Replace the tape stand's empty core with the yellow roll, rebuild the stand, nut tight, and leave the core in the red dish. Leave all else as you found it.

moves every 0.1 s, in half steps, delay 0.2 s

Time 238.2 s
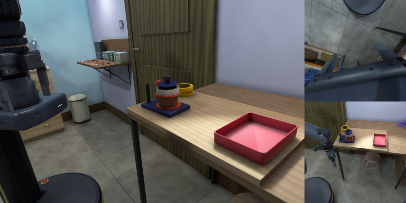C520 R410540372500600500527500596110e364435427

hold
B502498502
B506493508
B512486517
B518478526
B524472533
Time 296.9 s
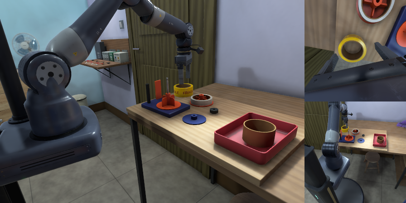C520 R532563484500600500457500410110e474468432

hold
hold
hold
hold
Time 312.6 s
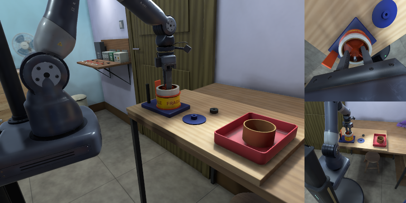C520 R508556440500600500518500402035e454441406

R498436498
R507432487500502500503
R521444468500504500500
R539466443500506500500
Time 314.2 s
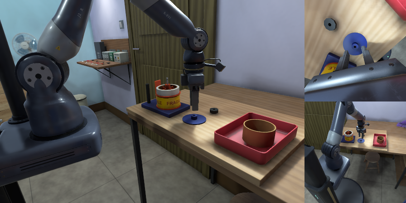C520 R528571411500600500494500400038e473450397

R500498500
hold
R500506500
R500520500
R500530500
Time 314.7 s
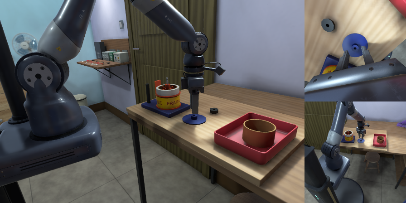C520 R528572411500600500493500400038e473450397

R498530498
R498522498
hold
hold
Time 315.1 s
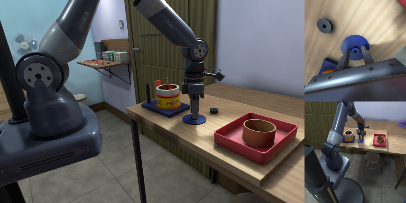C520 R528578411500600500493500400038e477453398

R500498500500500498462
hold
hold
hold
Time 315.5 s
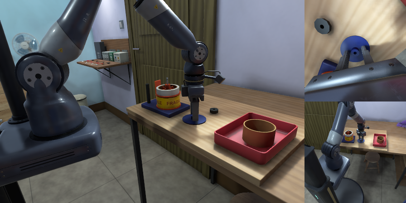C520 R528579411500600500493500400033e477453398

hold
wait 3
R498488500
R498470500
R498442500
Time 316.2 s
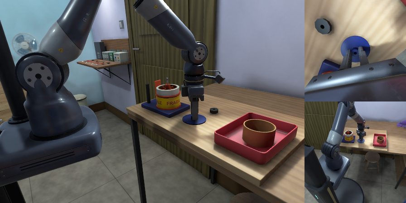C520 R528579411500600500493500400022e477453398

R495416503
R490400508
R486392516
R480394526
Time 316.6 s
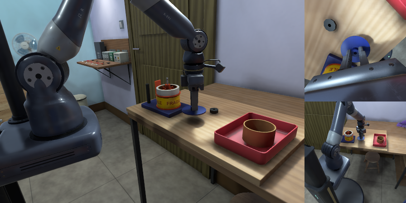C520 R528567411500600500493500400022e470448396

R472402537
R458418554
R449438567
R448464571
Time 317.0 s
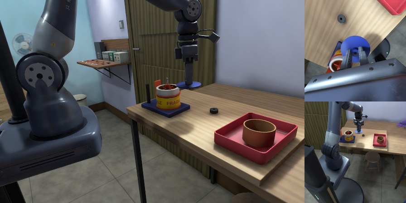C520 R524544417501600500493500400022e456439395

R451486567
R460504555
R468512544
R478520528
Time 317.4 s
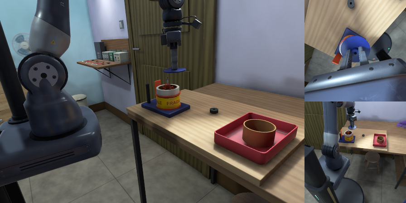C520 R513536432501600500493500400022e446436398

R486526517
R494526507
R498524500
R498520498
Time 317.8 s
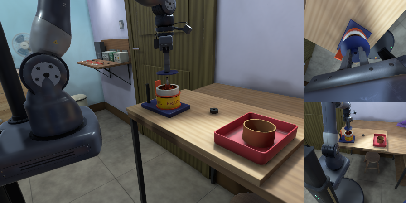C520 R508540440500600500493500400022e446436401

R500514498
R500508498
hold
hold
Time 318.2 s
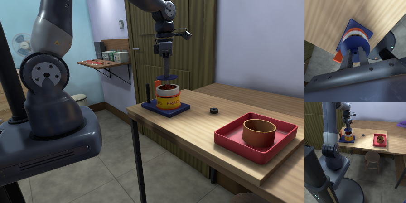C520 R508544440500600500493500400022e448437402

hold
R500506498
R500512498
R498510500
hold
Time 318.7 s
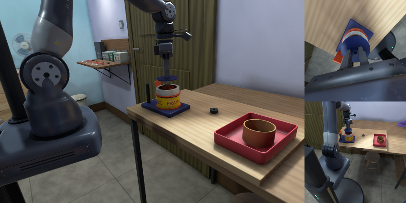C520 R508546440500600500493500400022e449438402

R498500498
R500500498
R500504498
R500508500
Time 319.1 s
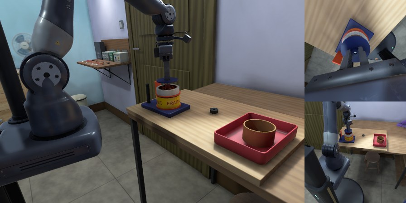C520 R508547440500600500493500400022e449438403

hold
R498500498
hold
hold
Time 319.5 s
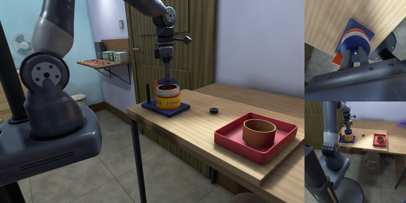C520 R508548440500600500493500400022e450438403

R500506500
R500512500
R498514498
R498512498
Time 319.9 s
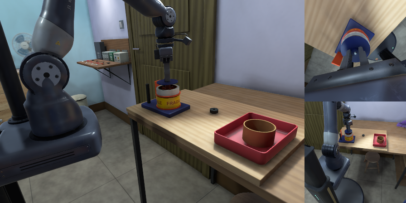C520 R508550440500600500493500400022e451439404

hold
hold
R500502498500500500516
hold
hold
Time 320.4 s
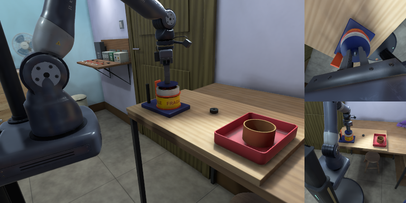C520 R508551440500600500493500400022e451439404

hold
hold
hold
R498494500
R498488500
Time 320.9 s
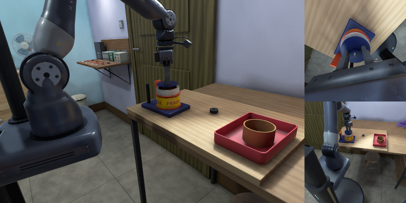C520 R508551440500600500493500400038e452439404

R500474498
R500460498
R509454494500500500506
R530454484
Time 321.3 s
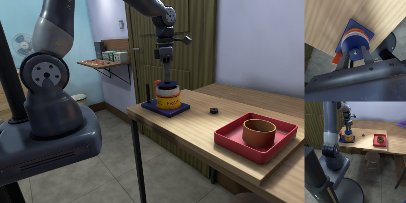C520 R508547440500600500493500400038e450438403

R559466474500498502500
R584484463
R595502457500498500500
R597514457
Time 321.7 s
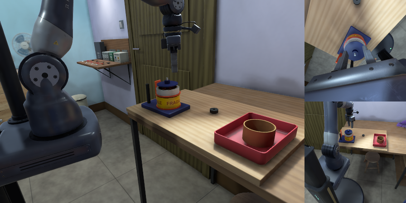C520 R517539436500600500494500400044e450438401

R590528460
R579544464500498500500
R568562469
R554578477498498498500
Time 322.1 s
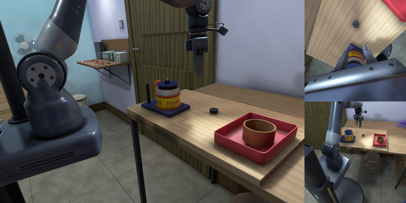C520 R538544427499600500495500400044e465445401

R538586484
R525590489500498498500
R514580493
R503556497
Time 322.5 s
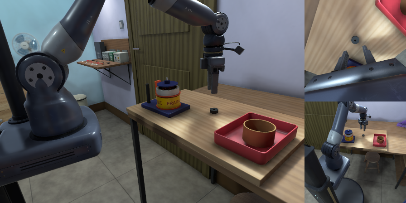C520 R549561422499600500496500400044e479456402

R498528498
R498510500
hold
hold
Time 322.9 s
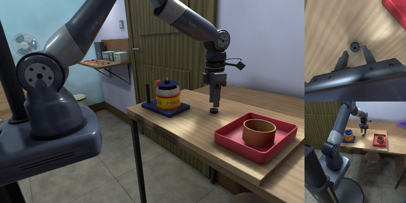C520 R550572422500600500496500400044e485462403

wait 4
R498498500
hold
hold
R498512498
R500528498
R500536498
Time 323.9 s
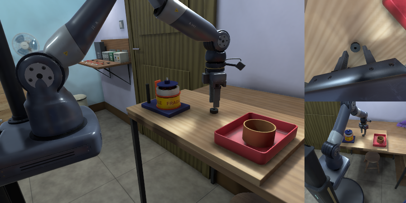C520 R550573422500600500496500400044e485462403

R498534500
R498520500
hold
hold
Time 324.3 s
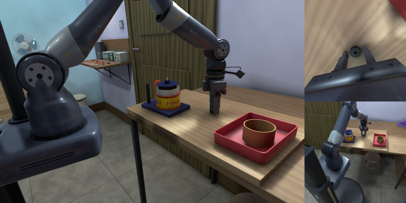C520 R550580422500600500496500400044e488466404

R498498498500500500460
R498498500500500500460
R498498500500500500461
hold
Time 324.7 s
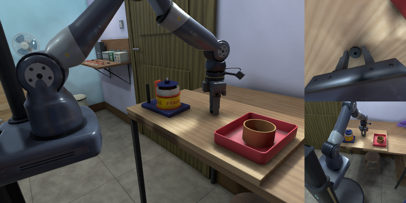C520 R550580422500600500496500400031e488466404

hold
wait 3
R498486498
R498470498500498500500
R496444499500496500500
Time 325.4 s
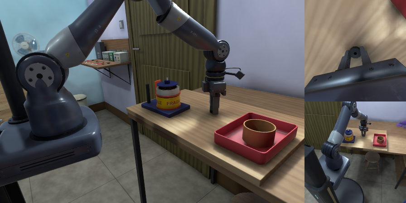C520 R550579422500600500497500400029e487466403

R493422503500494500500
R487404505500490500500
R478396508500486500500
R463398513500484500500
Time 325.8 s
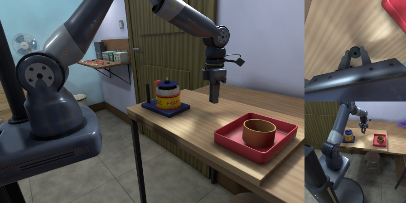C520 R549564422500600500502500400029e481458402

R451406518500484500500
R435420525500484500500
R422438530500484502500
R413458535500484502500
